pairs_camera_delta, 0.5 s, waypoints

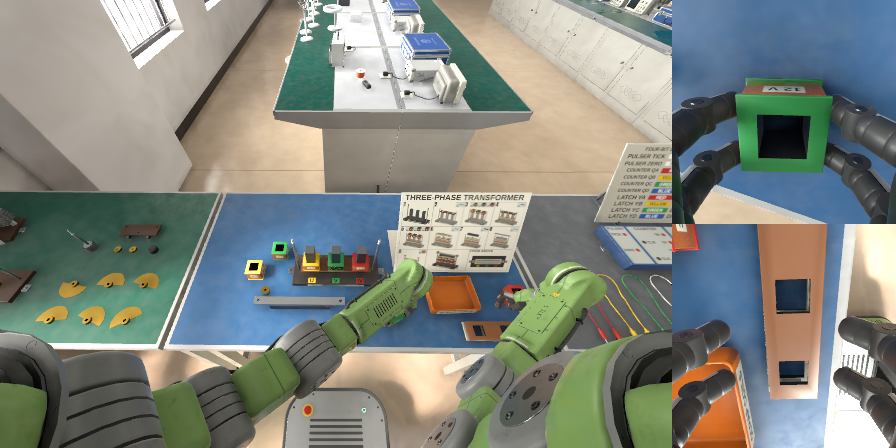R 510 282 737, 1 61 79, -1 79 -61, 67, tips 18 -41 144, 18 42 144, -18 42 144, -18 -42 144. L 185 287 813, 0 61 79, 91 -33 26, 48, tips 18 32 147, 18 -33 146, -18 -33 147, -18 32 147. Base. Head 0 52. Camera 1669, 0 -61 -79

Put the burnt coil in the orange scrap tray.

R: position x=-62 y=-82 z=-64 rotation rx=-0.3 ry=-0.4 rz=+0.3 grip=+8 thumb thumb_x=+0 thumb_y=-4 thumb_z=+3 index index_x=+0 index_y=+3 index_z=+3 middle middle_x=+0 middle_y=+4 middle_z=+3 ring ring_x=+0 ring_y=-3 ring_z=+3 | L: position x=-10 y=-36 z=-43 rotation rx=+0.0 ry=-0.9 rz=-1.5 grip=-18 thumb thumb_x=+0 thumb_y=-22 thumb_z=-7 index index_x=+0 index_y=+32 index_z=-10 middle middle_x=+0 middle_y=+31 middle_z=-10 ring ring_x=+0 ring_y=-31 ring_z=-11 | base forward=+0 left=+0 turn_left=+0.0
